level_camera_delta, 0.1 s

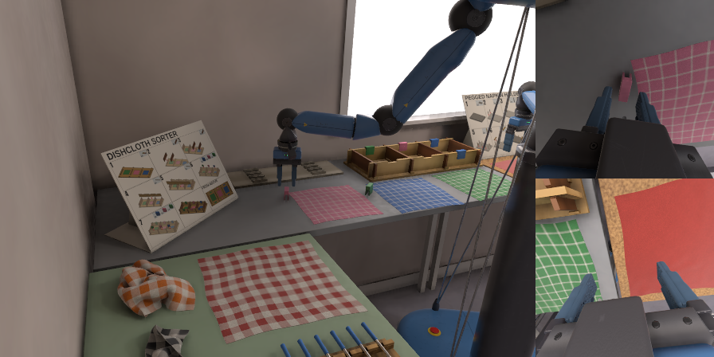R 1003 517 1605, 0 100 0, 92 0 38, 93. L 68 566 1350, 0 100 0, 100 0 -6, 38. Base. Camera 629, 0 38 93, 100 0 0

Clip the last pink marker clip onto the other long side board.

L500514500500501500500 B500500500
